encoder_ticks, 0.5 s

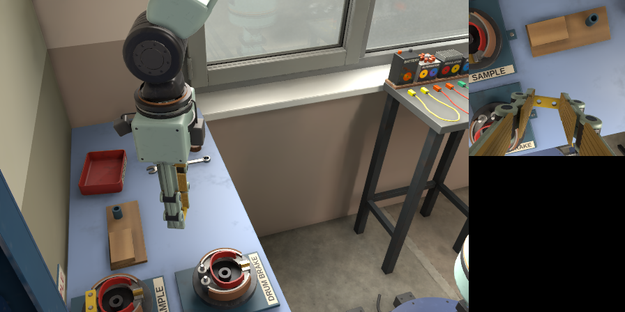R joints 19 40 106 -2 33 5, 745 -248 124, 0 -2 -100, -38 -93 2, 43. Torso joints 155. Camera 805 324 694, -23 -75 -62, -95 30 -1
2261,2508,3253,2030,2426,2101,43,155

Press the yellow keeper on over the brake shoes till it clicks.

2174,2485,3313,2047,2393,1960,33,155
